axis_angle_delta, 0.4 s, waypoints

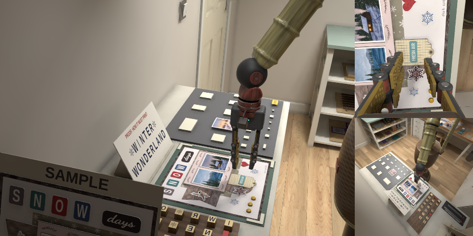R 496 230 80, -3 0 -100, -100 1 3, 35. Base. Camera 415 1258 729, 24 -86 -45, -96 -29 4

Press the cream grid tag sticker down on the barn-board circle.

position: 2.3 3.7 8.1; rotation: -0.08 0.99 0.07 0.9; gripper: 7.5
base: 0.0 0.0 0.0
